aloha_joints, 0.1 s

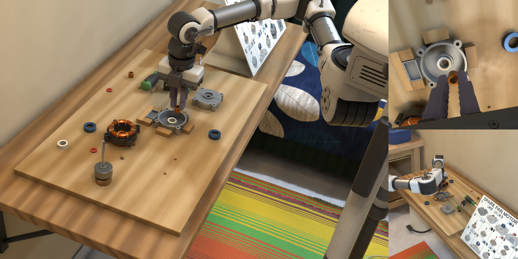R joints 51 103 -91 119 -79 84 -38, 657 68 98, -1 0 -100, -96 -26 1, 14. Torso joints 617. Base. Camera -33 1008 898, 44 -66 -60, -79 -61 9
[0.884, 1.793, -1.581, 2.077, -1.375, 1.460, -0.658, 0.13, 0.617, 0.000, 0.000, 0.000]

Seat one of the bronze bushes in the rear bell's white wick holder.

[0.862, 1.769, -1.624, 2.039, -1.418, 1.439, -0.678, 0.00, 0.617, 0.000, 0.000, 0.000]
